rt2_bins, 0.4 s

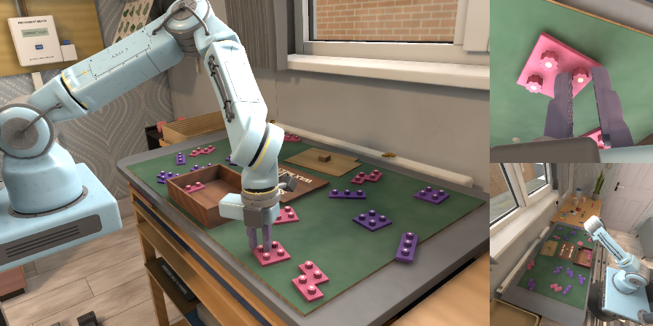R 359 -413 29, 0 0 -100, -51 86 0, 17. Base. Camera 17 -918 431, 49 79 -37, 83 -55 -8

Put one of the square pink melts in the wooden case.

0 128 128 127 128 128 128 219 128 128 128
